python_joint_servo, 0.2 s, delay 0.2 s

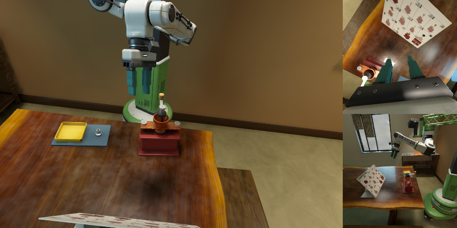R joints -107 75 68 107 -69 -95 116, 636 407 420, 32 24 -92, 91 -34 23, 43. Torso joints 546. Base. Camera 1128 752 800, -72 -33 -61, -49 87 11
arm.servo_j([-1.867, 1.313, 1.190, 1.875, -1.204, -1.652, 2.020])
arm.gripper.move(0.043)
torso.move(0.546)
base.move(0.000, 0.000, 0.000)

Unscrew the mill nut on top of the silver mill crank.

arm.servo_j([-2.043, 1.366, 1.360, 1.878, -1.313, -1.649, 2.145])
torso.move(0.544)
